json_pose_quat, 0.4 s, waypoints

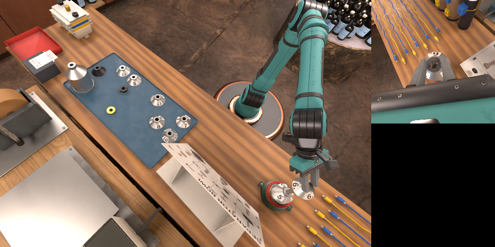R 510 520 244, 8 70 -71, 99 -11 0, 31. Base. Camera 961 377 874, -31 -35 -88, -84 53 8
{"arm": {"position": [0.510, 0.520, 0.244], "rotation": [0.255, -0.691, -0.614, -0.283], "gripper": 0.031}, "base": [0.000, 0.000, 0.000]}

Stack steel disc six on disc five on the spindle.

{"arm": {"position": [0.509, 0.522, 0.185], "rotation": [0.230, -0.700, -0.624, -0.259], "gripper": 0.021}}
